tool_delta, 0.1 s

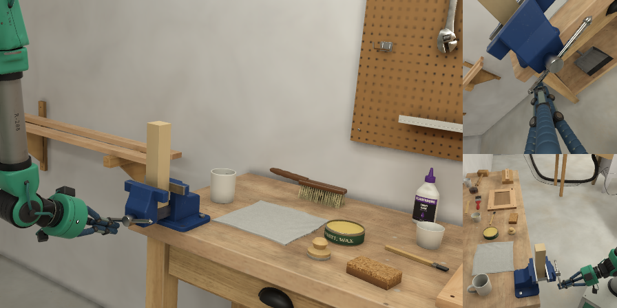R -277 551 1330, 54 43 72, 80 0 -60, 2. Camera 562, 1 24 97, 100 -6 0

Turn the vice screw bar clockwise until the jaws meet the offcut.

R549495480502501499498
